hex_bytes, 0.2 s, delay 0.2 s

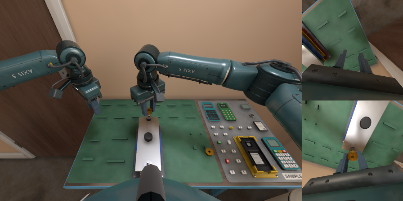R -10 369 340, 0 100 0, -81 0 -58, 27. L -216 357 340, 0 100 0, -74 0 67, 37. Base. Head 0 43. Camera 503, 0 68 73, 100 0 0

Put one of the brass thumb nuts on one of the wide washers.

804800869800800800D7B800800800800800800AA1800800800800800
